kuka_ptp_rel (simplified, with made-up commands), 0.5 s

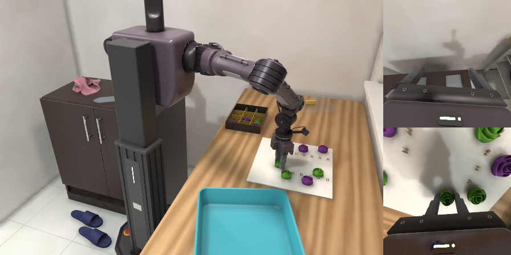R joints 78 120 -115 116 -55 -9 -48, 172 -512 29, 0 0 -100, -77 -64 0, 36. L joints 12 -2 7 119 39 -79 -50, 571 344 234, 73 18 -66, 8 -98 -18, 110. Torso joints 738. Base. Camera -956 -776 809, 75 46 -48, 51 -86 -2

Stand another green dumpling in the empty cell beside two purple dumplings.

R: PTP_REL {A1 0.65, A2 3.69, A3 13.16, A4 8.46, A5 -13.65, A6 2.50, A7 7.13}
R: GRIP(35.0)
L: PTP_REL {A1 0.05, A2 -0.15, A3 0.09, A4 -0.16, A5 -0.09, A6 0.14, A7 -0.06}
